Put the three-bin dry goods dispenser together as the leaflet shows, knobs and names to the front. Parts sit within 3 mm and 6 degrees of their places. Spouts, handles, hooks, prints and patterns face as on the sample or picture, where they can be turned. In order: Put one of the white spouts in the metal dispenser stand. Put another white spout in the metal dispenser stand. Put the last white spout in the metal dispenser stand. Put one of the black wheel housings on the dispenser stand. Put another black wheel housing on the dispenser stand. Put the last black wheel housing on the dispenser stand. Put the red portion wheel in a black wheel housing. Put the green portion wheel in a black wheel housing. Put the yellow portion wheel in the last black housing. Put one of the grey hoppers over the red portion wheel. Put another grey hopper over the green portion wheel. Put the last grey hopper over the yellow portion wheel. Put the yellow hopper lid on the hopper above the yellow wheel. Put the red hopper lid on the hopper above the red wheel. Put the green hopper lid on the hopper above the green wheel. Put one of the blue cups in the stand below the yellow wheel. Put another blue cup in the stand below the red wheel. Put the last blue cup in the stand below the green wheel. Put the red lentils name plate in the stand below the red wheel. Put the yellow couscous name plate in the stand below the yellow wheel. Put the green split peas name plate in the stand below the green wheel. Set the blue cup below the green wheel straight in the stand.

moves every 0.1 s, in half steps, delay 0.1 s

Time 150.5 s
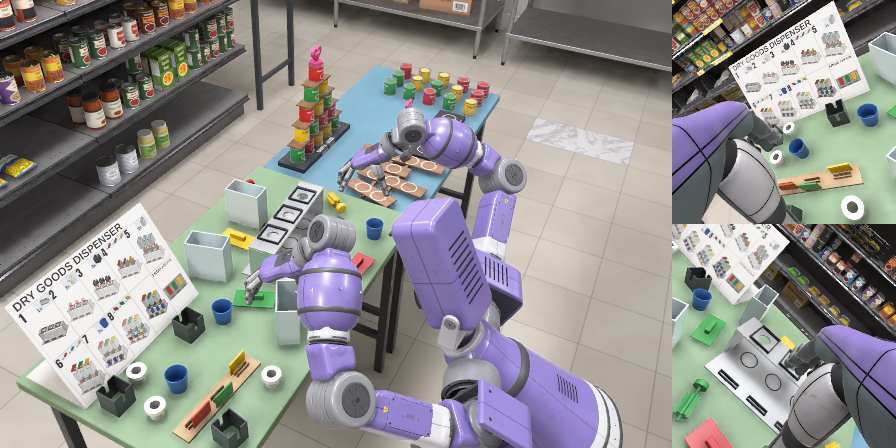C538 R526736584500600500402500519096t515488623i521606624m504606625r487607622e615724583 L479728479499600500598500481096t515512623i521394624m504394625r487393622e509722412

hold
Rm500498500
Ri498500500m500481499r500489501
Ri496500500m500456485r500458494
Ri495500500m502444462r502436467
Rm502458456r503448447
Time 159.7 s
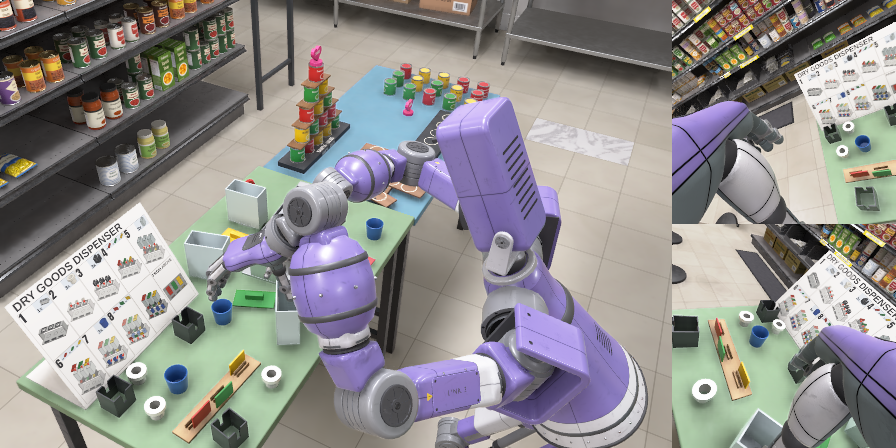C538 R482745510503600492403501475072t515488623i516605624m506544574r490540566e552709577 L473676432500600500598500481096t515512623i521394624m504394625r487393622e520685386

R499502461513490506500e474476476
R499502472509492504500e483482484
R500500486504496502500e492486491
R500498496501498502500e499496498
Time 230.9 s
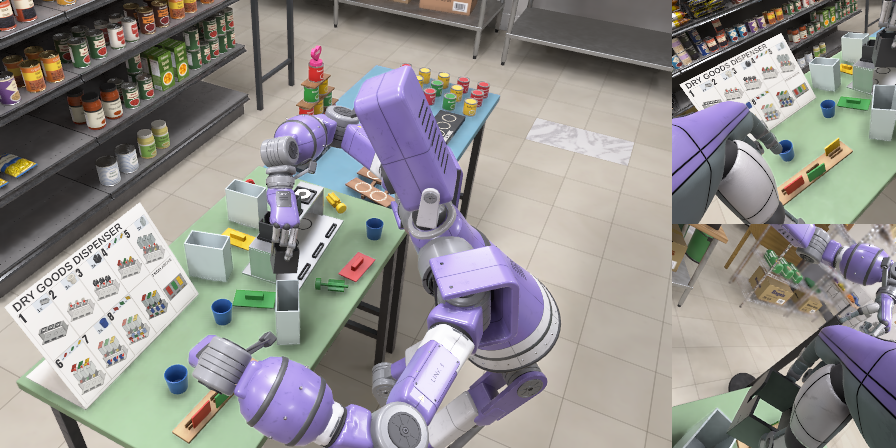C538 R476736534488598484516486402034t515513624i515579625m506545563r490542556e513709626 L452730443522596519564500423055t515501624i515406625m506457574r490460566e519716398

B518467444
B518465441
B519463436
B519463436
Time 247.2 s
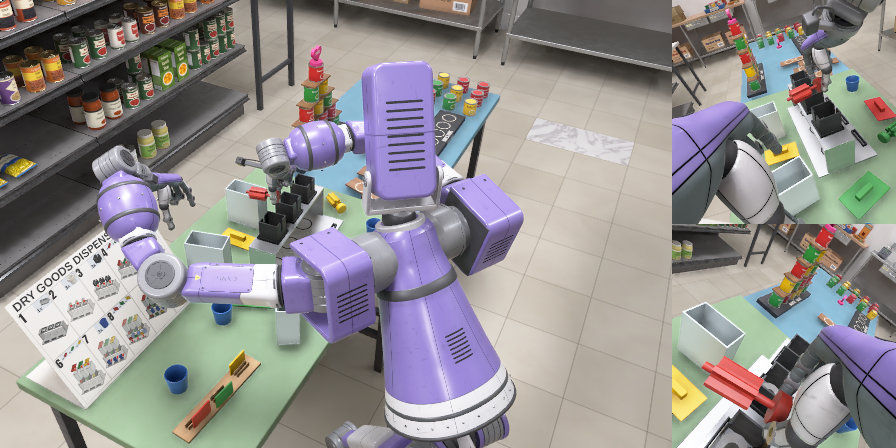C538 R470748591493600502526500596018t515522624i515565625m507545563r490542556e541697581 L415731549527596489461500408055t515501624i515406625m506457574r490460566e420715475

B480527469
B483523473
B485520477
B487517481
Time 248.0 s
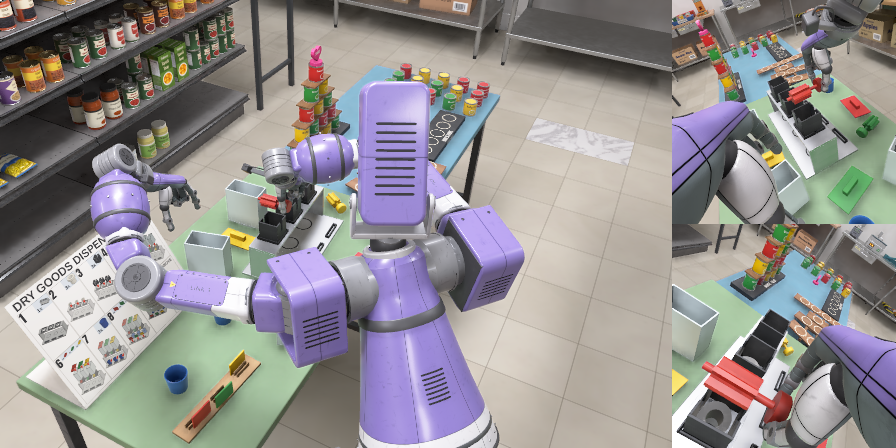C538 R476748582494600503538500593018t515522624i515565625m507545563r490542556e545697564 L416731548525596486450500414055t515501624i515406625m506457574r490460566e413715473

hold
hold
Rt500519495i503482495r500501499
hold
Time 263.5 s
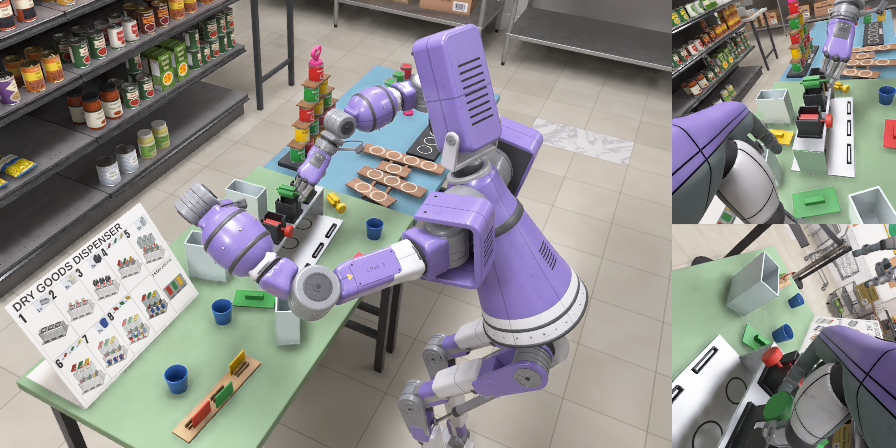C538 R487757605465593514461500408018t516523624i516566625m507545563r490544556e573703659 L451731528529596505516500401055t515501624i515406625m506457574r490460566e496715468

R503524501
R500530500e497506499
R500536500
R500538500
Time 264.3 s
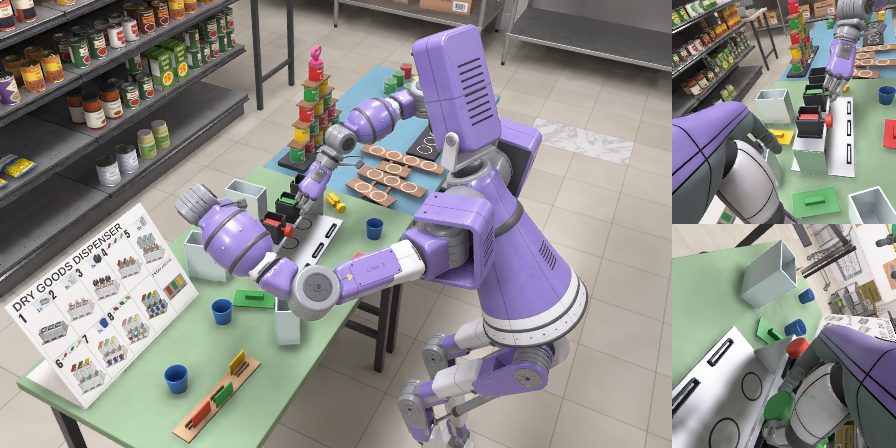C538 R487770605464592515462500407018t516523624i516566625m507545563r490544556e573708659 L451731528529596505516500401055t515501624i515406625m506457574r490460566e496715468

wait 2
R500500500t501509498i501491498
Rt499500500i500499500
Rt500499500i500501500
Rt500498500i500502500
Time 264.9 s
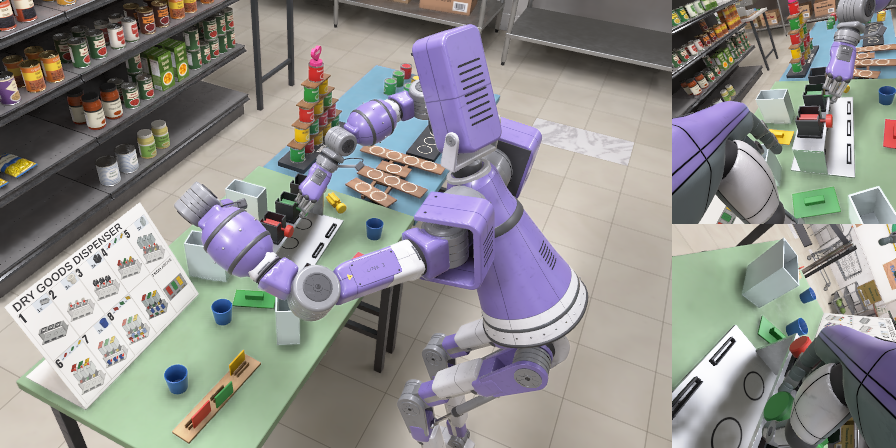C538 R487770605464592515462500407020t516521625i516568626m507545563r490544556e573709659 L451731528529596505516500401055t515501624i515406625m506457574r490460566e496715468

Rt500498500i500502500
Rt500498500i500502500
R500492500t500493500i500509500m500499504r500498504
R500480500t500489500i500514500m500499506r500497506
R500468500500502500500t500491500r500497506
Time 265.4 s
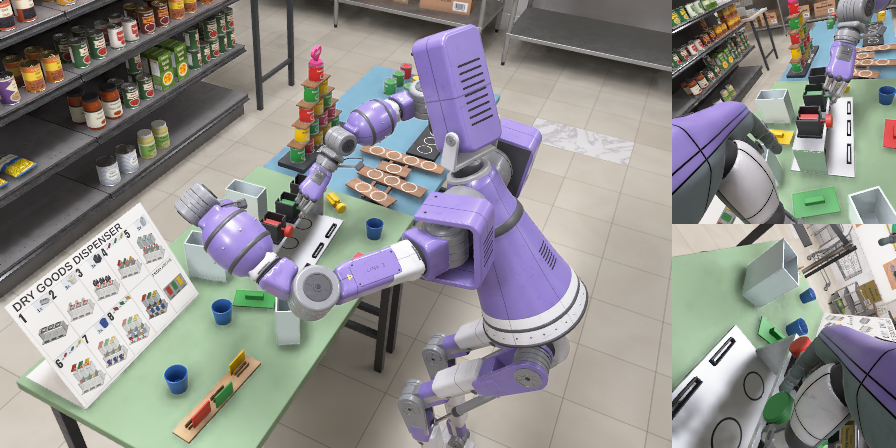C538 R487769605464592515462500407027t516517625i516574626m507545565r490542558e573708659 L451731528529596505516500401055t515501624i515406625m506457574r490460566e496715468

R504462502500504500500m499500506r500499506
R516466511500508500500m499499505e521470508
R532470525499514498500i499500500m500499505r500500503e537472515
R554470542498518497500r500500502e562480525
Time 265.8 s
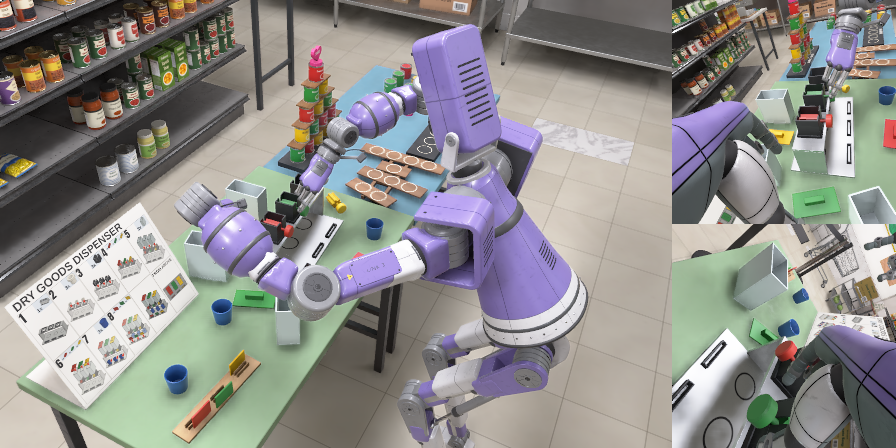C538 R491760608465592517456500410039t516510624i515583626m506543573r490540565e578702661 L451730528529596505516500401055t515501624i515406625m506457574r490460566e496715468

R570474556498522497500m500500501e583488528
R571488565498528497500e591492526
R563512571498530497500t499501500
R551544582498532497500
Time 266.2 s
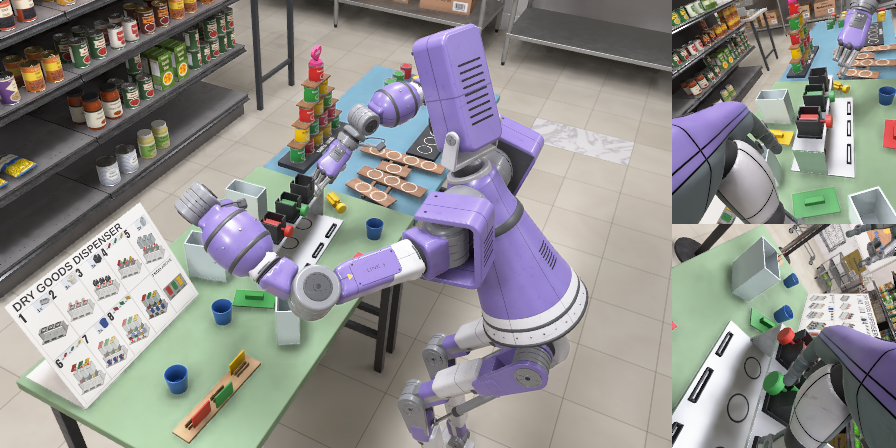C538 R504758620470593521441499419039t516510624i515583626m506543574r490540566e597701667 L451730528529596505516500401055t515501624i515406625m506457574r490460566e496715468

R538570585498532497500
R528584584497530495500
R520592582498530497500
R514588571499528498500e514526500
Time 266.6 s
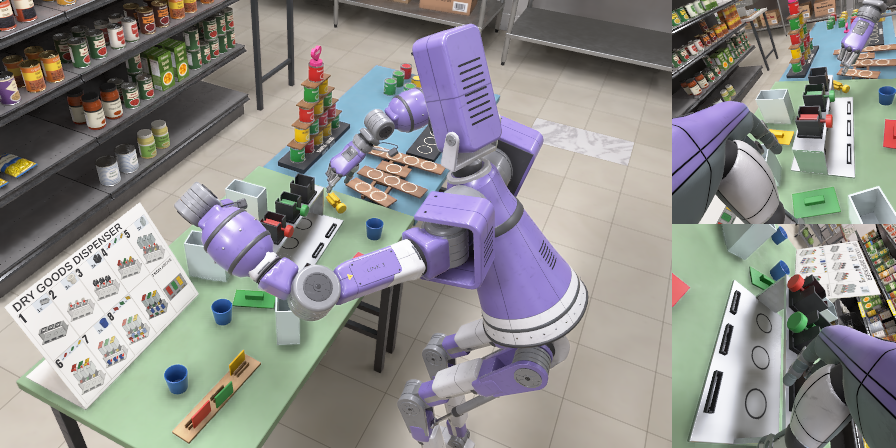C538 R512773639478594525424500435038t515510624i515583626m506543574r490540566e607709668 L451731528529596505516500401055t515501624i515406625m506457574r490460566e496715468

R512580561499524498500
R509560544499518498500
R507546526499512498500
R503534512500508500500
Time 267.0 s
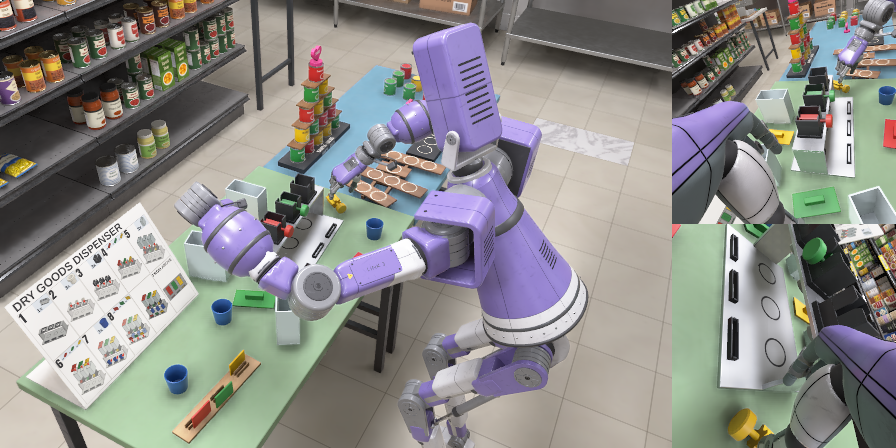C538 R515790651484595527414500449038t515510624i515583626m506543574r490540566e608714668 L451731528529596505516500401055t515501624i515406625m506457574r490460566e496715468

R499526503
R500514500
hold
hold
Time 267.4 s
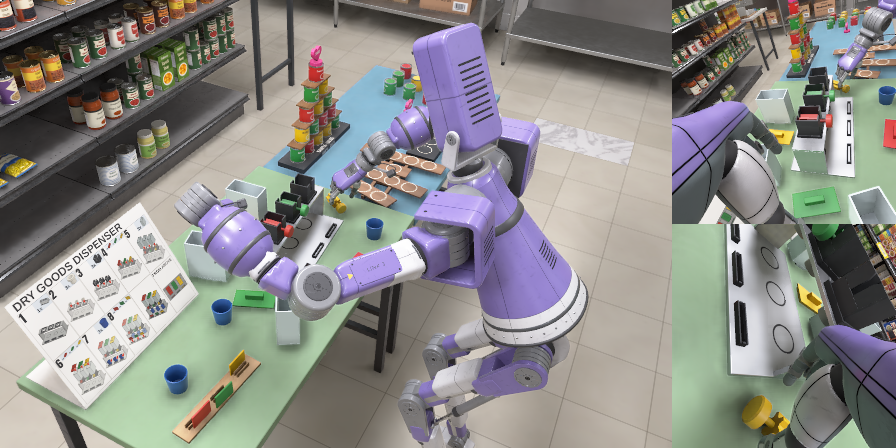C538 R515794651485595527413500450038t515510624i515583626m506543574r490540566e607716668 L451731528529596505516500401055t515501624i515406625m506457574r490460566e496715468

R499510498t500504500i500497500
R499522498
R499532498t500504500i500496500
R500534500t500504500i500495500
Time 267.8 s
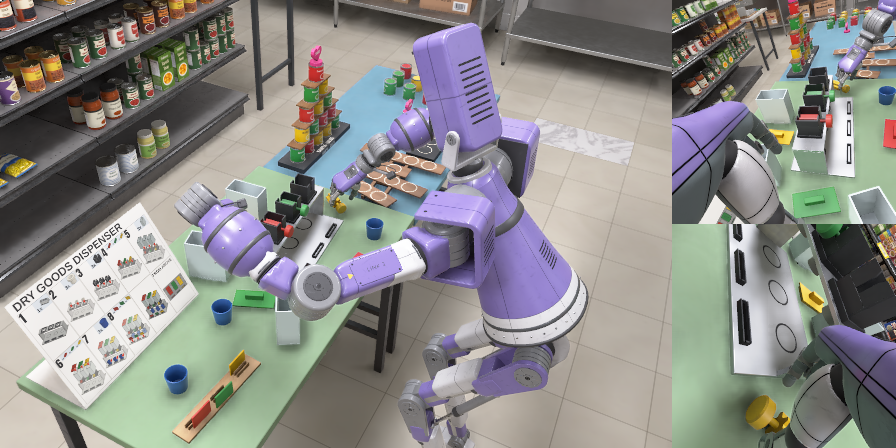C538 R515797651485595527413500450034t515513625i515581626m506543574r490540566e606718668 L451731528529596505516500401055t515501624i515406625m506457574r490460566e496715468

R502530499t500504500i500494500
R502522499t500504500i500494500
R500512500t500504500i500493500
Rt500504500i500493500
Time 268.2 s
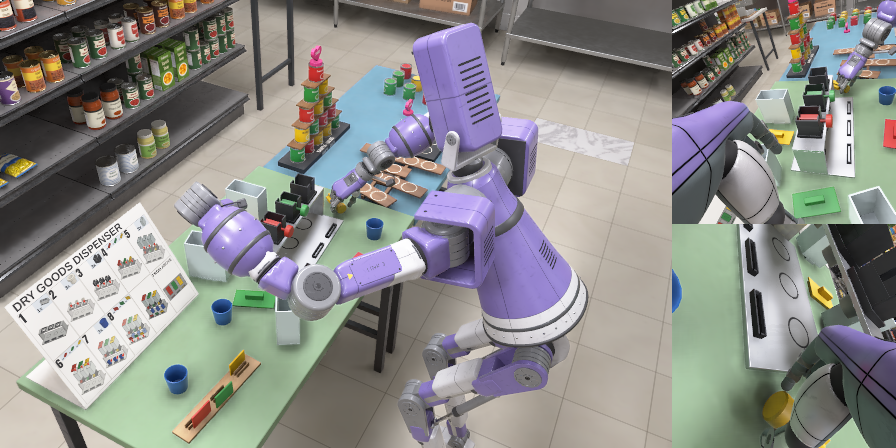C538 R515803651485595527413500450026t515518625i515574626m506543574r490540566e605720668 L451731528529596505516500401055t515501624i515406625m506457574r490460566e496715468

Rt500504500i500493500
Rt500504500i500493500
Rt500505500i500493500
Rt500503500i500495499
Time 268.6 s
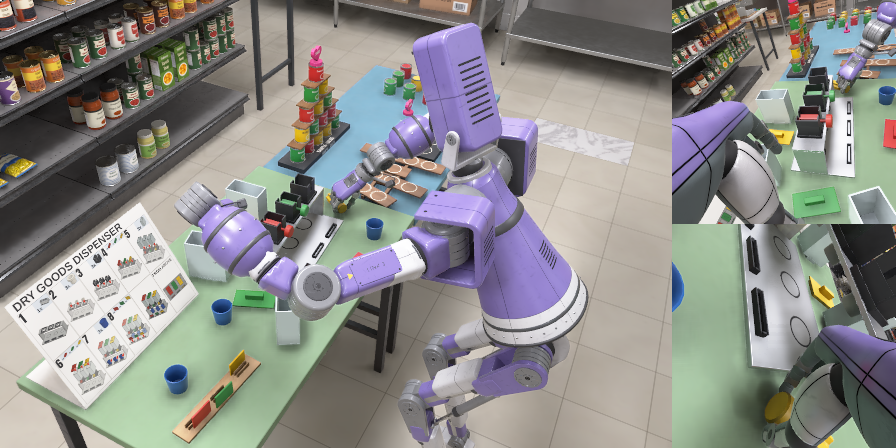C538 R515803651485595527413500450019t515521625i515567626m506543574r490540566e605720668 L451731528529596505516500401055t515501624i515406625m506457574r490460566e496715468

Rt501509498i502489497m500500498r500500498
Rt501516496i502484494m500500497r500500497
Rt502519495i503482494m500500497
R500498500t502520495i503482494m500500497r500500497
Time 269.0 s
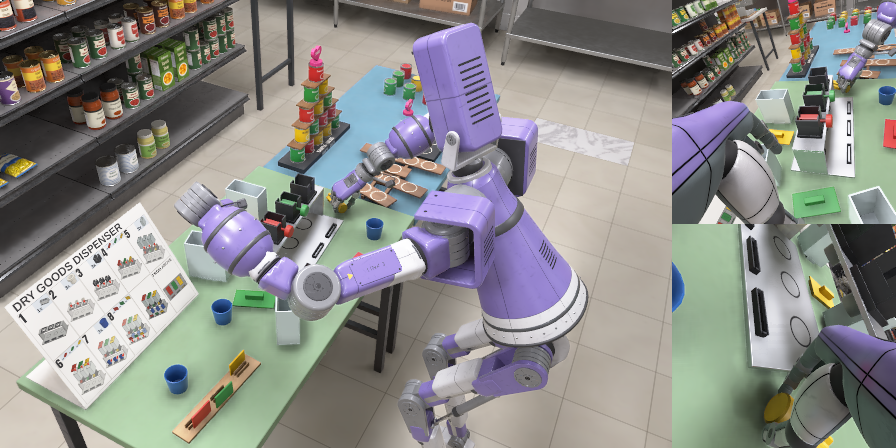C538 R515803651485595527413500450017t515522624i515565625m506543571r490540563e605720668 L451731528529596505516500401055t515501624i515406625m506457574r490460566e496715468

R500490500t501520495m500500497r500500497
R500478500500498500500t501519496m500500497
R500458500500492500500m500500497r500500497e505468504
R499436498500488500500
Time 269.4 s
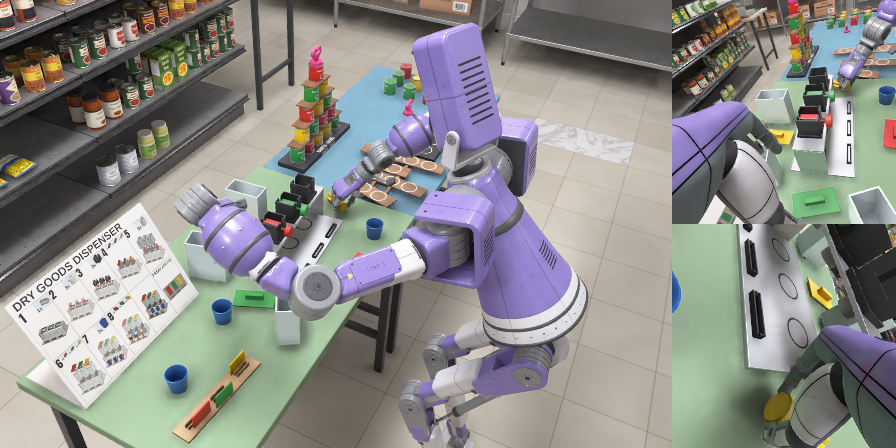C538 R515800651484595527414500449017t515522624i516565625m506543568r490540561e606717668 L451731528529596505516500401055t515501624i515406625m506457574r490460566e496715468

R499414487501482502500m500500497r500501497
R498396473503474501500
R496388460503470501500m500500497r500501498
R494382452504468502500
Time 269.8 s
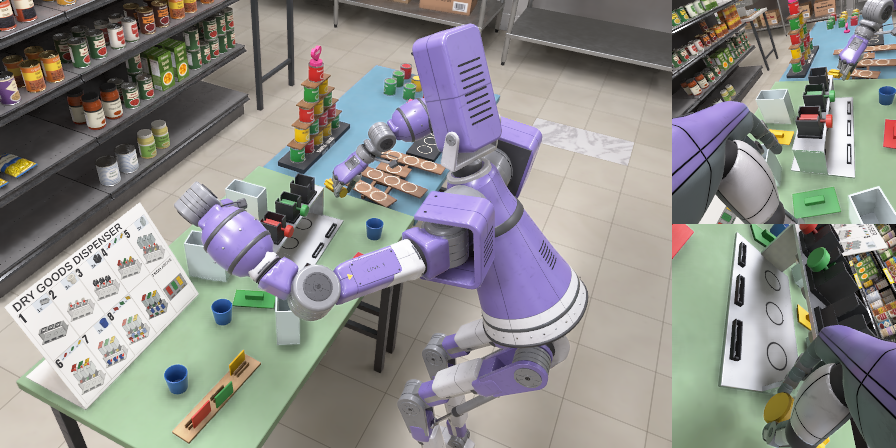C538 R514777646478594525425500434017t515522625i516565625m506544565r490541557e610708668 L451730528529596505516500401055t515501624i515406625m506457574r490460566e496715468

R489384448502466503500e493462500
R483394447501466502500t502519495m500501499r500501499e478460495
R471410450501468502500
R460440459501472502500
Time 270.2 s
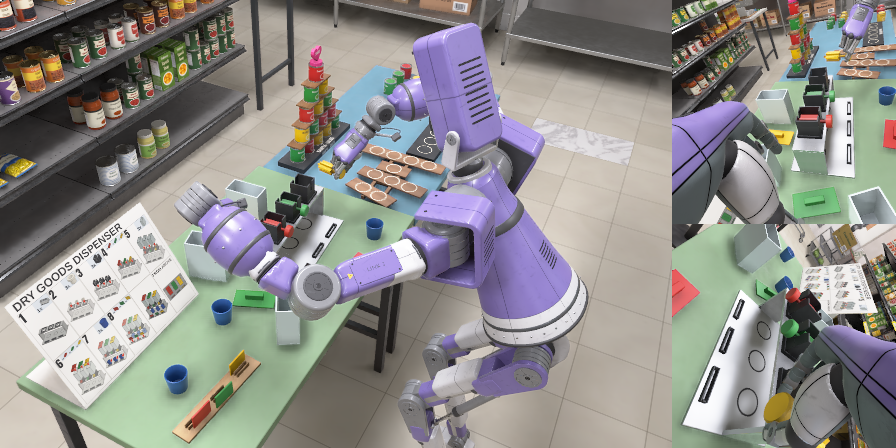C538 R511756635471593521442500419017t515522625i516565625m506544563r490542556e606701668 L451731528529596505516500401055t515501624i515406625m506457574r490460566e496716468

R447472472501476502500
R441504480501480502500
R449518487501484502500
R464524492501488502500
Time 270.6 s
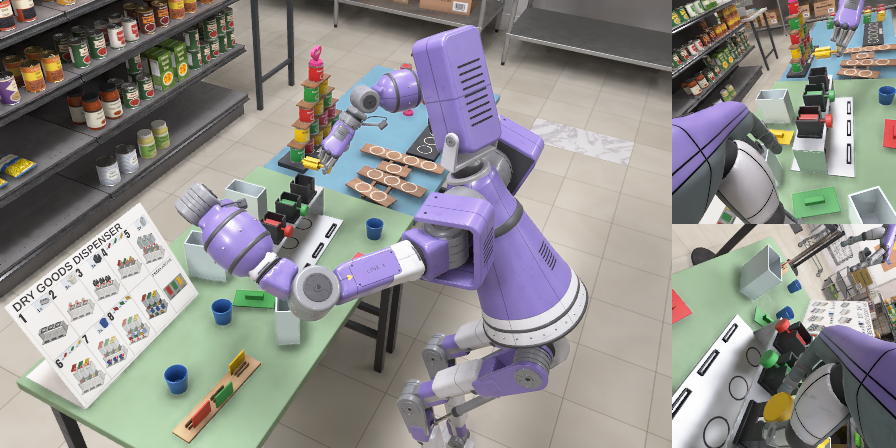C538 R499752629467593516458500409018t515522624i516565625m506544563r490543556e592701666 L451731528529596505516500401055t515501624i515406625m506457574r490460566e496715468

R481526495499492503500
R496524500
R501514502
hold
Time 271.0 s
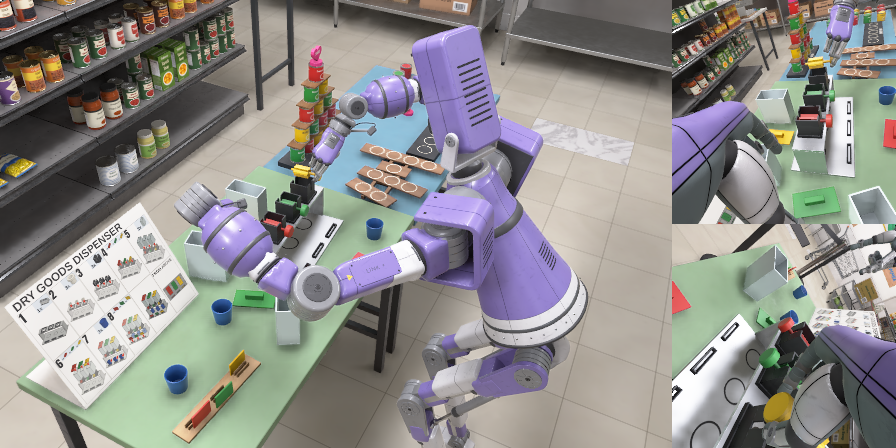C538 R496756628465593514461500408018t515522624i516565625m506544563r490543556e590703665 L451731528529596505516500401055t515501624i515406625m506457574r490460566e496715468

hold
hold
R501508497
R502518496501502502500
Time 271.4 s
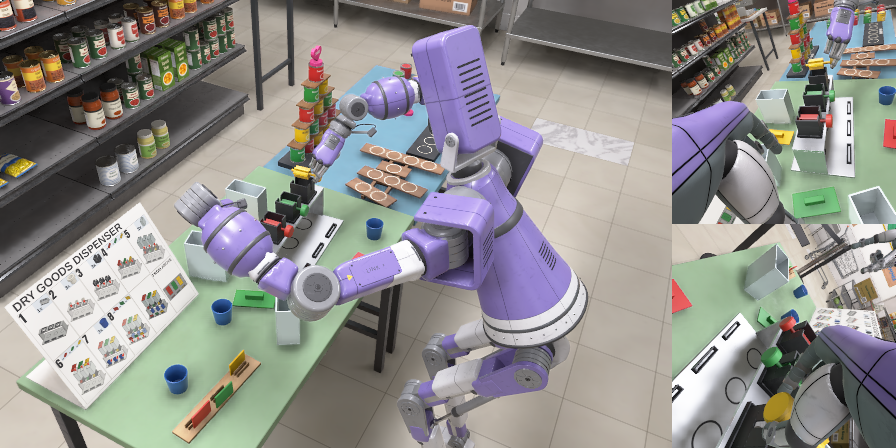C538 R496758628465592515461500408018t515522624i516565625m506544563r490543556e590704665 L451731528529596505516500401055t515501624i515406625m506457574r490460566e496715468

R502526499e500500500
R500532500
R500536500
R500538500
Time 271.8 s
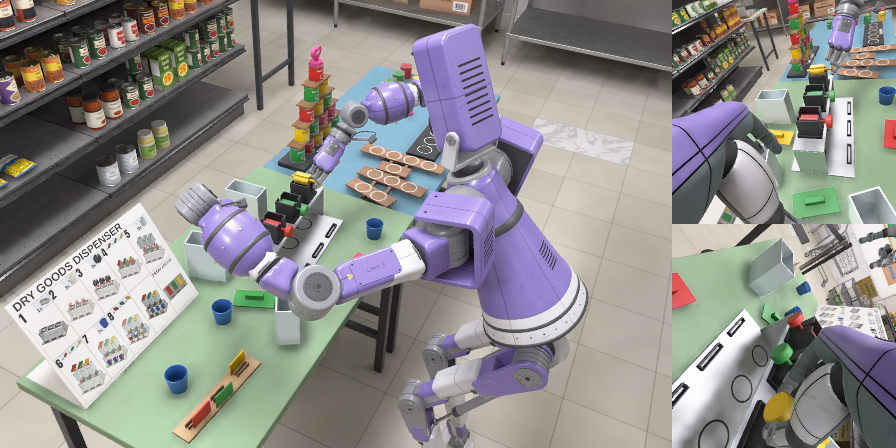C538 R496764628465592515460500408018t515522624i516565625m506544563r490543556e589705665 L451731528529596505516500401055t515501624i515406625m506457574r490460566e496715468

R500534500
R500530500
R500518500
hold
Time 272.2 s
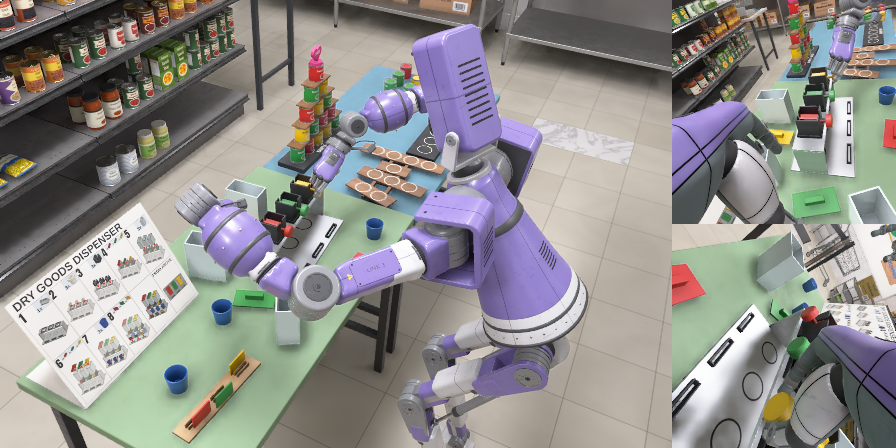C538 R496770628465592515460500408018t515522624i516565625m506544563r490543556e589708665 L451731528529596505516500401055t515501624i515406625m506457574r490460566e496715468

hold
R502500499t502515497i501487496 L506502499499494503500
R500502500t500505499i500495499 L515506498499488506500
Rt500499500i500501500 L527512495498476508500
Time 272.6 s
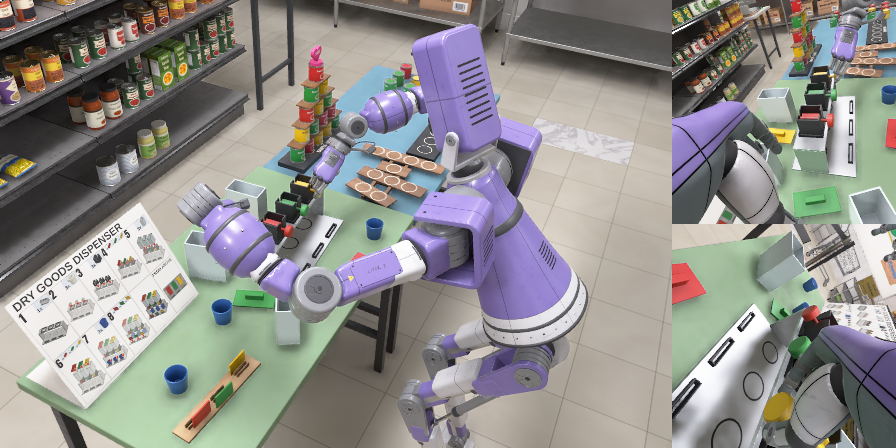C538 R496770628465592515460500408019t516522624i515566626m506544563r490543556e589708665 L453732528526596506523500403055t515501624i515406625m506457574r490460566e498716465

Rt500498500i501501500 L539518495496466512500
Rt500498500i501502500 L553522495493454516500
R502498499t500498500 L562524494493448519500
R502490499t500495500i500507500m500500502r500499502 L570528495490446518500
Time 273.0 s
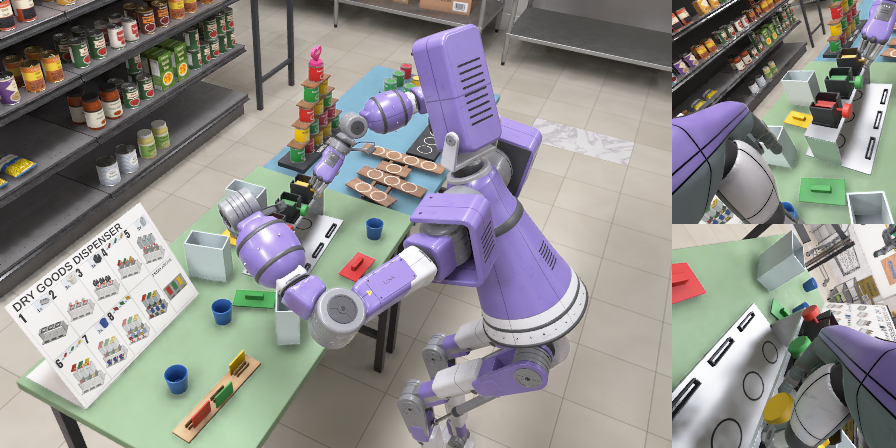C538 R497770628465592515460500408022t516519625i516568626m506544563r490543556e589708665 L465737527511599507556500417055t515501624i515406625m506457574r490460566e511714448

R500478500500502500500t500491500i500512500m500499506r500499505 L571532496487444517500
R498458501500508500500t499490500i499514500m500498507r500498506 L560538498486444516500
R499438503500514500500t499494500m500499507r500498506e510458501 L548544501484444512500
R502428511500522500500t500498500m500500505r500499505e519452500 L533552501483442511500
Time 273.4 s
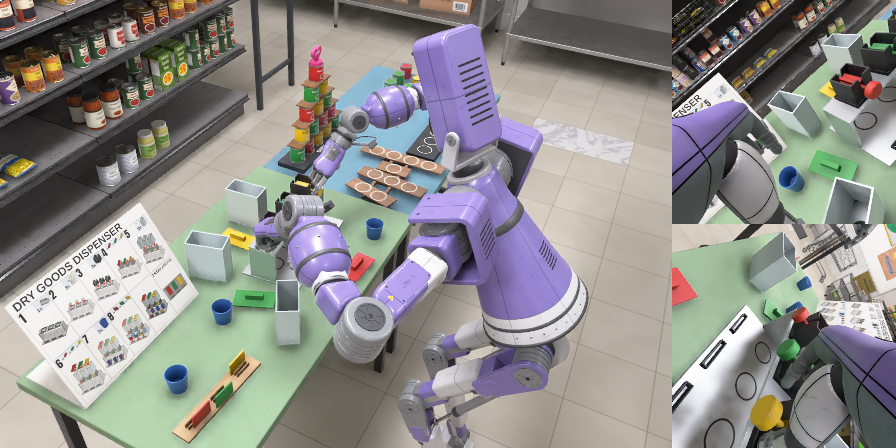C538 R496761628465592517455500411037t515510625i515582626m506543570r490540562e590703665 L476745526500600498582499443055t515501624i515406625m506457574r490460566e518712442

R504428526501532497500m500501504 L518558503483442511500
R508428554499540498500r500500502 L509568504479442508500
R513430579500544500500 L503570505478444506500e434556579
R515432589500544500500r500500501 L501564506482452504500e447548578
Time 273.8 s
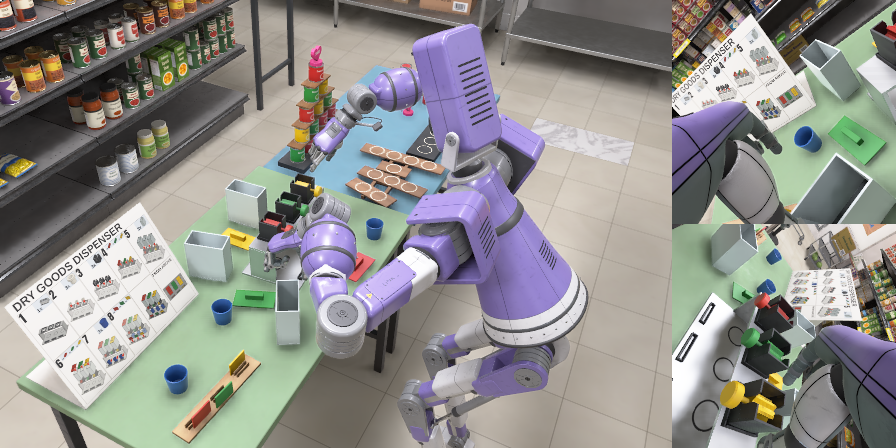C538 R498745639472592526432500427039t515510625i515583626m506544574r490540565e598695666 L479759526497599483598500482055t515501624i515406625m506457574r490460566e506721455

R515436589500542500500 L500556504484460501500
R512446577500536500500 L498544501488472500500
R510456562502530499500 L498530501493486500500
R507466545502522499500 L500516500497494499500
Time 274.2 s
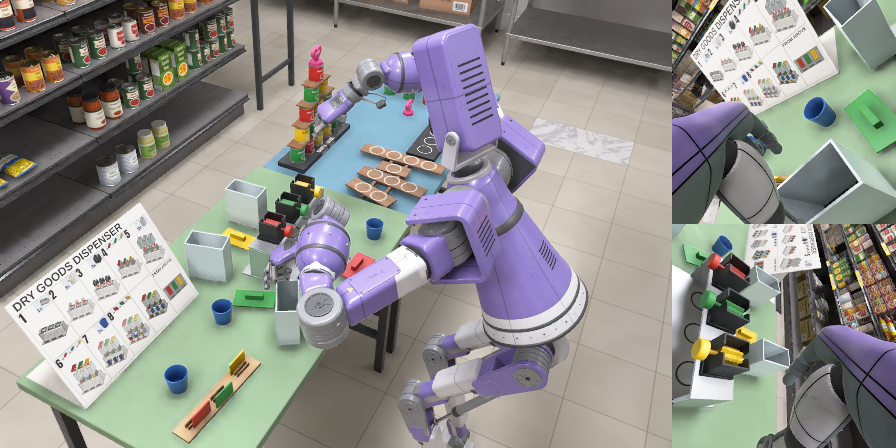C538 R502733657481593532414500449039t515510625i515583626m506544574r490540566e603692666 L478768526501597475600500504055t515501624i515406625m506457574r490460566e500728464

R504480526500512500500e505486497
R502492511501506502500
R499498503
hold
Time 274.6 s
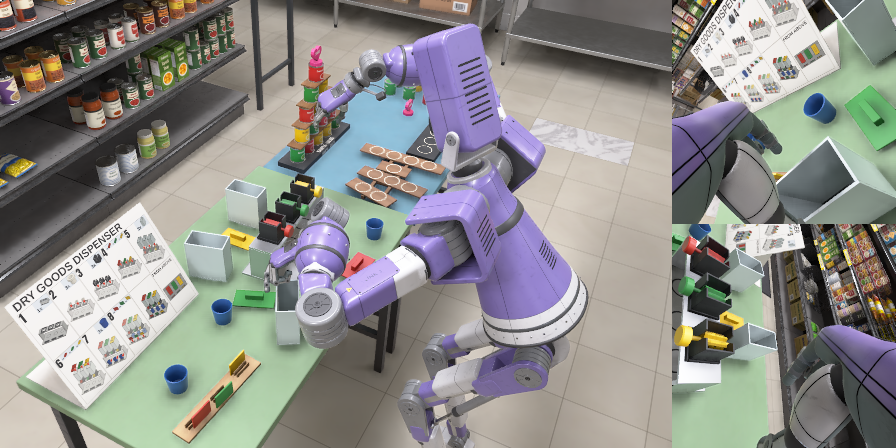C538 R502730661482592534411500454039t515510625i515583626m506544574r490540566e604690665 L479769526501597475600500505055t515501624i515406625m506457574r490460566e500729465

hold
L500500500
hold
hold
R500502500
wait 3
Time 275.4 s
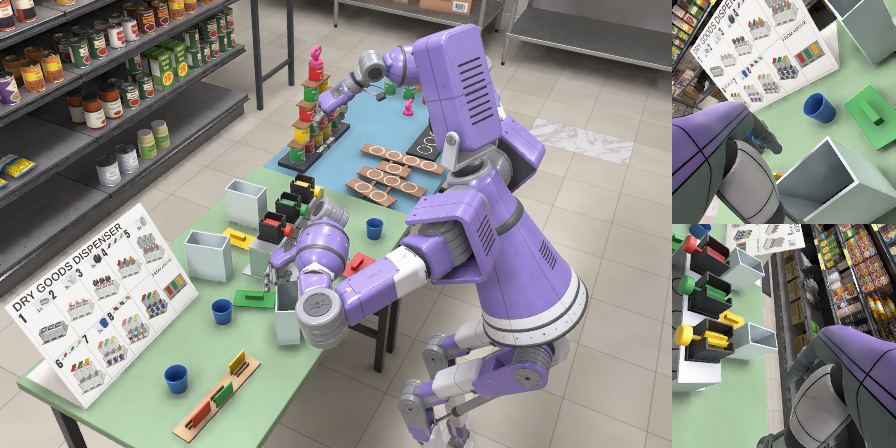C538 R502731660482592534411500454039t515510625i515583626m506544574r490540566e604691665 L479769526501597475600500505055t515501624i515406625m506457574r490460566e500729465

L500510500t500495500i500505500
L501522502
L501530502t500495500i500505500
L500534500t500495500i500505500
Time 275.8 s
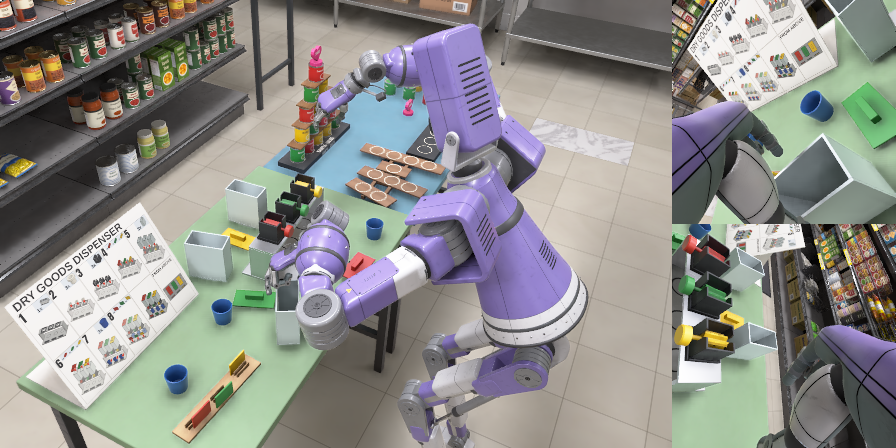C538 R502731660482592534411500454039t515510625i515583626m506544574r490540566e604691665 L479773526501597475600500505048t515496624i515410625m506457574r490460566e501730465

L502532499t500495500i500505500
L502524499i500505500
L500512500t500496500i500505500
L500504500499500498500t500496500i500505500
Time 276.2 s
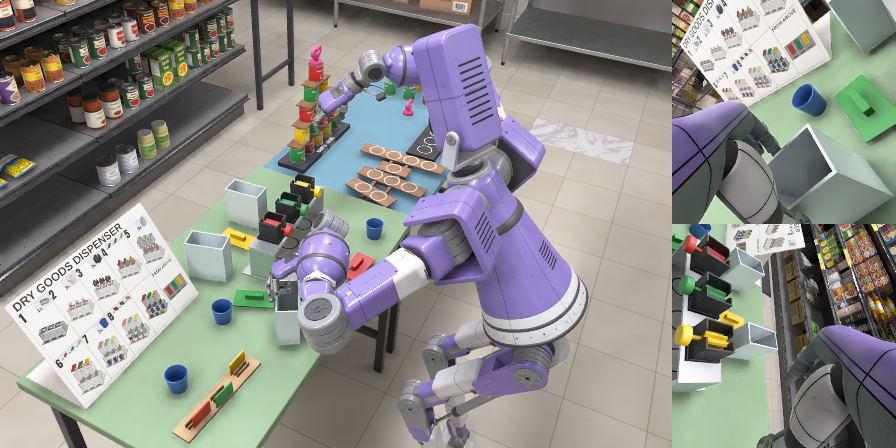C538 R502731660482592534411500454039t515510625i515583626m506544574r490540566e604691665 L479778526501597475600500505040t515492624i515416625m506457574r490460566e502732464

L500500500t500496500i500505500
Lt500496500i500505500
Lt500498500i501503500
Lt500491499i501509499m500500498r500500498
L501498502t501485498i502515498m500500497r500500497
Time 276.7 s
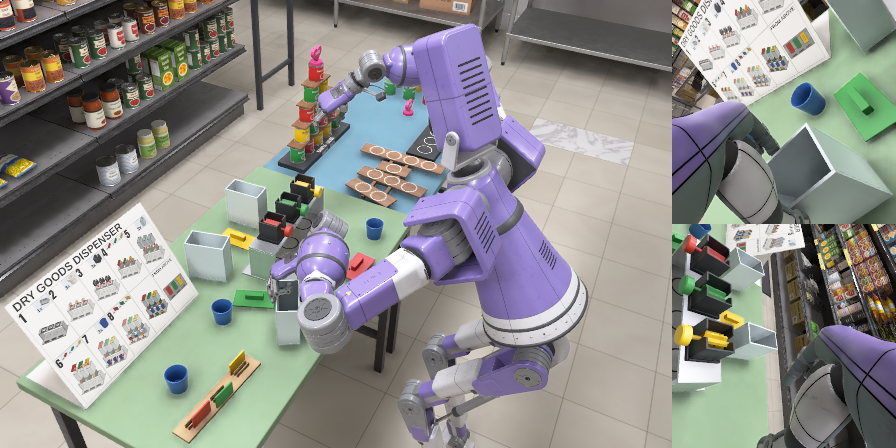C538 R502731660482592534411500454039t515510625i515583626m506544574r490540566e604691665 L479778526502597474600499505036t515489624i515419625m506457574r490460566e501732464

Lt501483498i501517498m500500497
Lt501481498i501519497m500500497r500500497
Lm500500497r500500497
Lm500500497
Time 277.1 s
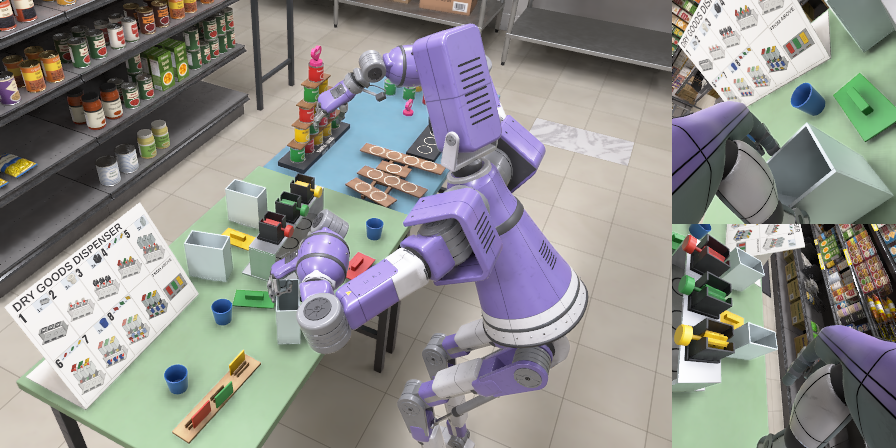C538 R502731660482592534411500454039t515510625i515583626m506544574r490540566e604691665 L479778526502597474600499505034t515488624i514421625m507457570r490459562e501732465

Lm500500497r500499497
hold
Lm500500497r500499497
hold
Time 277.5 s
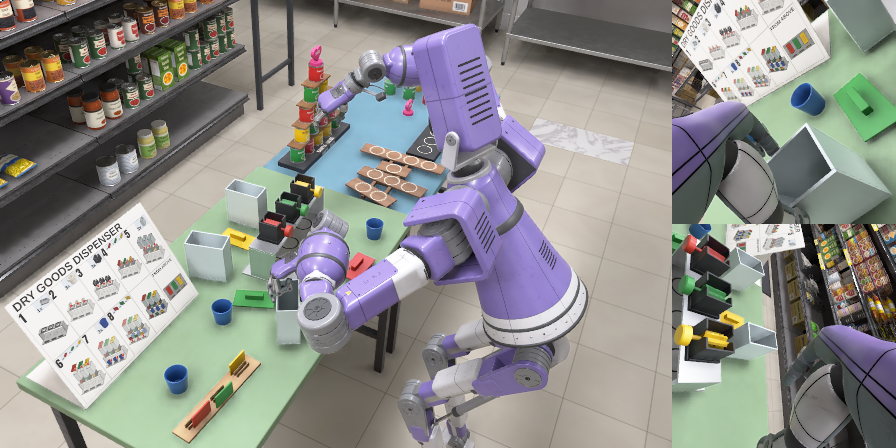C538 R502731660482592534411500454039t515510625i515583626m506544574r490540566e604691665 L479778526502597474600499505034t515488624i514421625m507457566r490458558e501732465

Lm500500497r500499497
L498494501
L500486500500502500500
L501472502498510501500m500499499
L501454502499518503500
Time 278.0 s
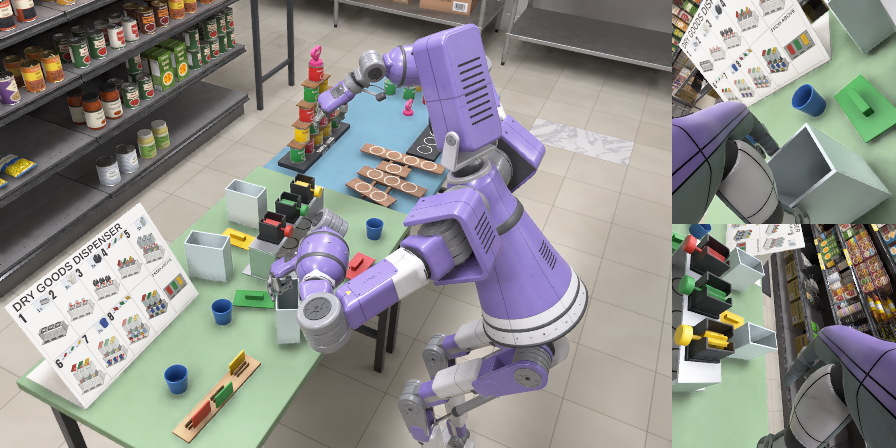C538 R502731660482592534411500454039t515510625i515583626m506544574r490540566e604691665 L479776526501597474600499503034t515488624i514421625m507457564r490457556e501731464

L500436500499528503500
L502422499498538501500
L501418509498546501500e509454473
L498418523498552504500e506456482
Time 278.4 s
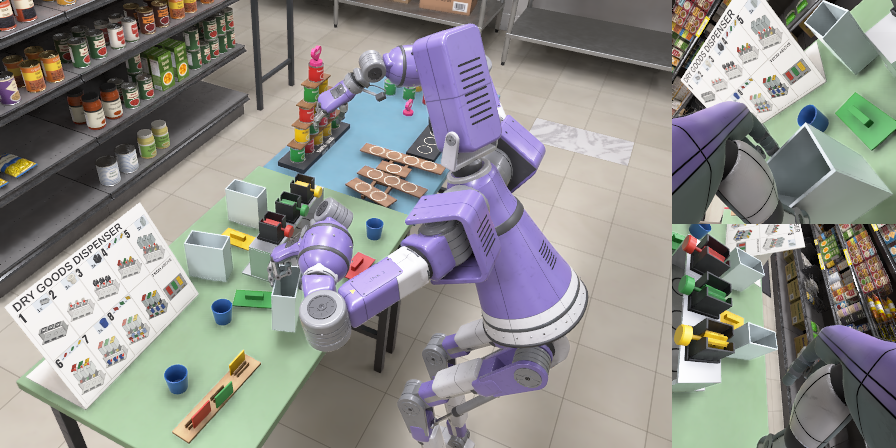C538 R502731660482592534411500454039t515510625i515583626m506544574r490540566e604691665 L479761527493596474598501479035t515488624i514421625m507456563r490457556e503723459

L495424538498554504500e499468494
L492434555499556503500e491478508
L489442566499556503500
L487448574499554503500
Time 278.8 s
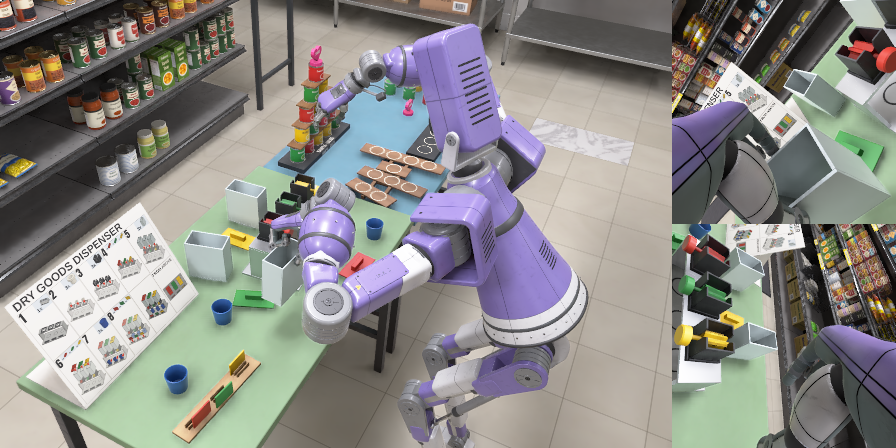C538 R502731660482592534411500454039t515510625i515583626m506544574r490540566e604691665 L476744539479595479578503437035t515488624i514421625m507456563r490457556e501717460

L487452578499554503500
L486454577502552503500
L485454578502552503500
L486454579502554503500t500482497i503519497m500499500r500499500
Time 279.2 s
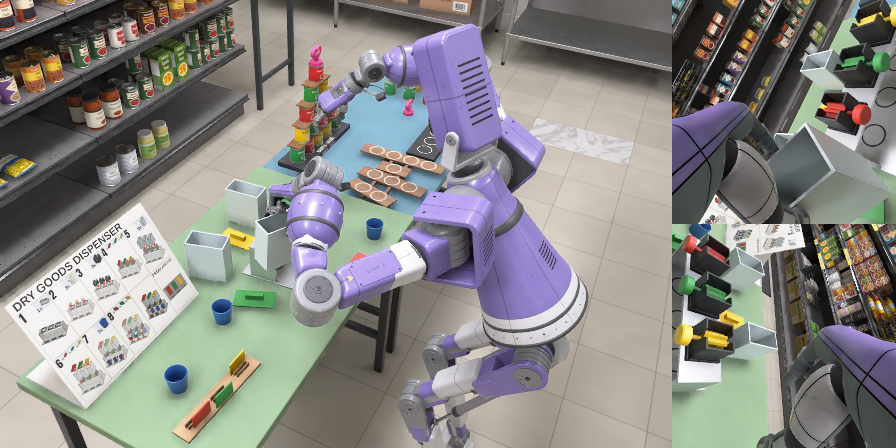C538 R502731660482592534411500454039t515510625i515583626m506544574r490540566e604691665 L473734556470595489547504412035t515488624i514421625m507456563r490457556e495716470

L485454582502556503500
L484454580502554503500
L484458573503552505500e482488554
L487466569505554504500
